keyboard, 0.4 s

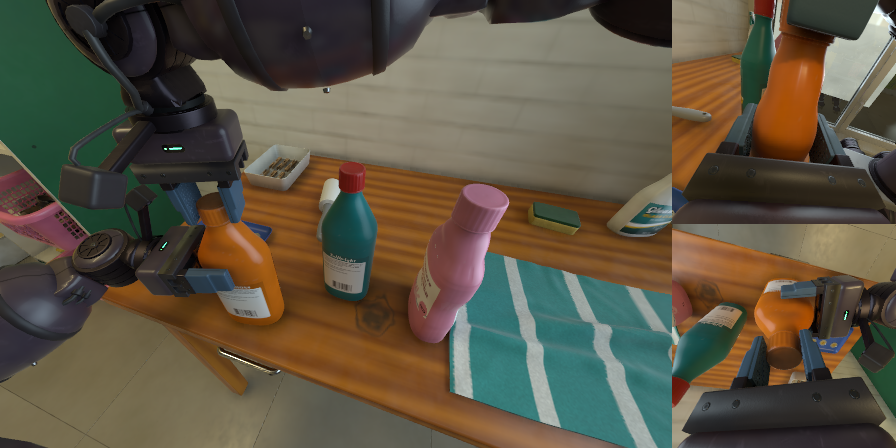R -145 183 231, 0 100 0, -100 0 -8, 38. L -155 283 231, 100 -1 -2, -2 -2 -100, 61. Camera 427, 0 68 74, 100 0 0

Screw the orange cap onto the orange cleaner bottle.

R> z26 L> z33
